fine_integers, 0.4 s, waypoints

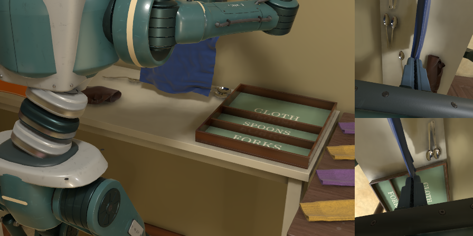R 495 -193 230, 5 -1 -100, 99 -11 5, 3. L 508 5 230, 4 -2 -100, -99 16 -4, 3. Base. Camera -886 -650 719, 82 33 -46, 38 -93 1
49452,-19279,23046,23065,20745,444,279,50775,456,23047,-20242,23803,-560,279,0,0,0

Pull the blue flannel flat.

51647,-19708,24809,22716,20517,866,381,53051,709,24665,-19998,23320,-939,472,8,-22,-6
